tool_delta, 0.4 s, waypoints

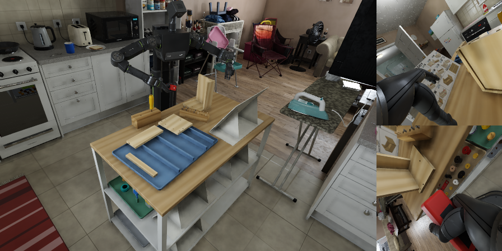R -58 754 1631, 82 -8 57, 31 90 -32, 7, tips 18 24 101, 14 49 100, 4 38 96, -12 42 98, -26 53 92. L 347 635 1588, -8 94 -33, -4 33 94, 81, tips 12 10 103, 19 -89 104, 5 -90 105, -8 -34 55, -18 -32 50. Base. Camera 1646, 4 57 82, 100 -7 0

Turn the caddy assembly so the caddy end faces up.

R491519497500500500493t499530489i503484493m501492495r503490495l504494499 L498507521t500500500i500500500m500500500r500500500l500500500 B500500500
